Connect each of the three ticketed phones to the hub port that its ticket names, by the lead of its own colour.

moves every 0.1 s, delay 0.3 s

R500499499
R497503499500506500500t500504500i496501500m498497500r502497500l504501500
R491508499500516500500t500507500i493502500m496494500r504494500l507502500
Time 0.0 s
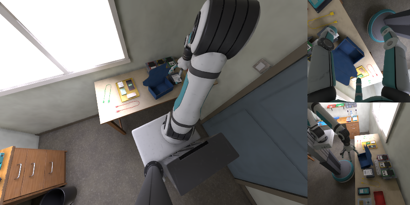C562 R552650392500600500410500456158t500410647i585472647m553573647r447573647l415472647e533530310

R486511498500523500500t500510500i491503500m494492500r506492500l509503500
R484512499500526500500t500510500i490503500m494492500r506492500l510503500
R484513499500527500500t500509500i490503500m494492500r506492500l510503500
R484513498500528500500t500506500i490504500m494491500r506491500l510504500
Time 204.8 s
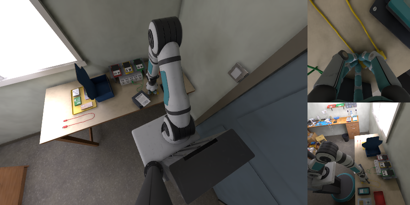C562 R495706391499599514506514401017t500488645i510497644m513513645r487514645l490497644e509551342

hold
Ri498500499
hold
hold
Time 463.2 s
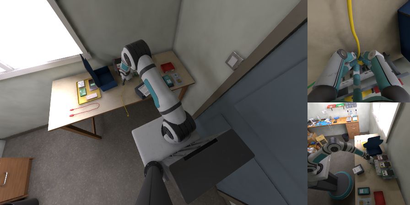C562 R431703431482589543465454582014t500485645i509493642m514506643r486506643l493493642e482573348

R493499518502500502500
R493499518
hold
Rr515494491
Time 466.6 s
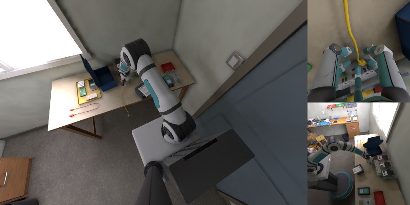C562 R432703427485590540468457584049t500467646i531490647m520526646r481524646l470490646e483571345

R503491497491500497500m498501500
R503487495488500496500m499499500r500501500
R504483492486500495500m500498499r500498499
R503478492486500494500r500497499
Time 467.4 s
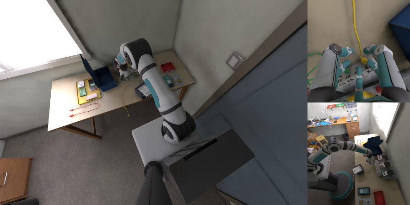C562 R434693422496599513465487593049t500467646i531490647m518526646r481527646l470490646e484571346

R501495499498500499500
hold
hold
hold
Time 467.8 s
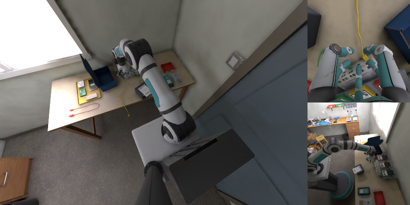C562 R435686421500600501464499593049t500467646i531490647m519526647r481526646l470490646e484572347

hold
R510501499501506501500t500496500i504499500m502504500r497503500l496499500
R519503499503512501500t500493500i507498500m504506500r495506500l493498500
R524505498504514501500t500490500i510497500m506509500r494509500l490497500
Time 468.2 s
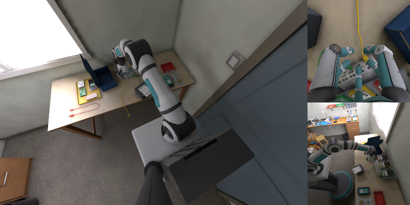C562 R435686421500600500464500593048t500467646i531490647m519526647r481526646l470490646e484573347

R524505497504515501500t500490500i510497500m506509500r494509500l490497500
R524505498504516501500r496506500
R524505498503516501500
R523506498503514500500m501501500
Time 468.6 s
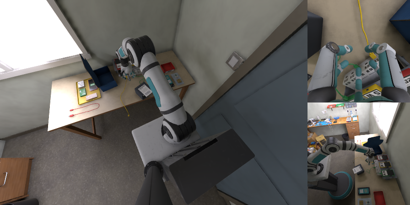C562 R443689420499600505483495598068t500458646i540487647m524534647r476534647l461487647e488567346

R520504498503512500500
R513502498502508500500
hold
hold
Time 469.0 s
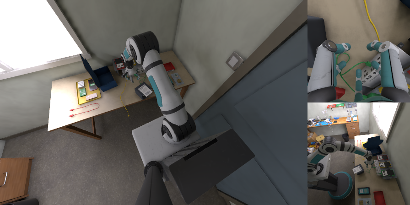C562 R452691420500600510505490599075t500454646i543486647m526537647r473537647l457486647e491564345

hold
hold
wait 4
R498494494499494500500t500503500i496501500m498497500r502497500l503501500
R495489488497487500500t500506500i495501500m497495500r504494500l505501500
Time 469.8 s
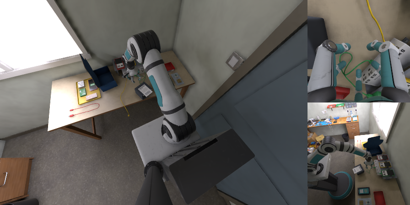C562 R453692420501599511507489599075t500454646i543486647m526537647r473537647l457486647e492563345

R493485484496483500500t500509500i495501500r503496500
R493485483496482500500t500504500i495502500m497495500r503496500l505501500
R493487483496482499500t500504500i495502500m497496500r503496500l504502500
R494489482496482499500t500503500i495502500l504502500
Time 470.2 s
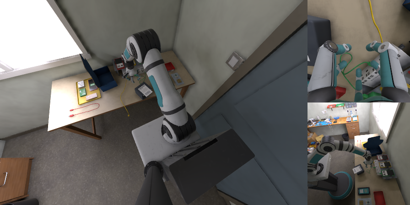C562 R451688416499600507492493599065t500460646i539487647m524533647r476533647l461487646e492561343

R495491481497481499500t500508498i490503496m493491496r506492497l510504497
R496492481497481499500t500500501i499500500m499499500r501499500l501500500
R496494480497481499500t500499500l500500501
R496494481498481499500t500498501
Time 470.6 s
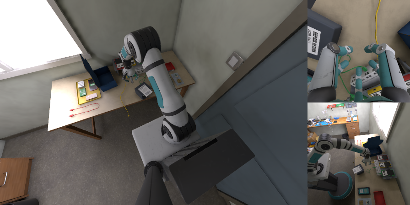C562 R448684409499600502468498595056t500464646i534489647m522529647r479529647l465489646e491558340

R497496480499481499500
R497497480499482500500
R497497479499482500500
R497497480499481499500
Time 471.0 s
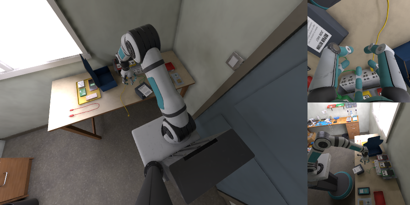C562 R446682401501600499442501582054t500465646i534489647m521528647r480528646l466489647e491555337

R497497479499481499500
R498498479499481499500
R498498480499481499500
R498498479499481499500
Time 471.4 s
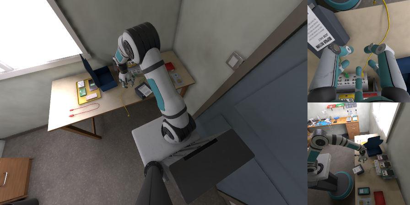C562 R444681391503600498420503560054t500465646i534489647m521528647r480528646l466489647e490551331

R498498479499482499500
R497498479500482499500
R497498480500481498500
R498499480499481498500
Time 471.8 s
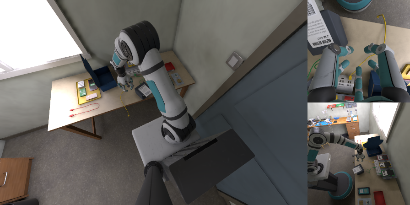C562 R442680382505600498406505535054t500465646i534489647m521528647r480528646l466489647e489548327

R499500480499481498500
R499500479500481498500
R499501479500482497500
R499502480500482496500
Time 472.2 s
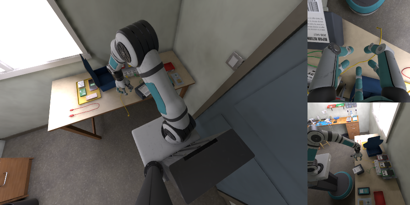C562 R441680375508600499401508510054t500465646i534489647m521528647r480528646l466489647e488546324

R500503480501482496500
R500503480501482496500
R501504480501482496500
R501505480502482496500
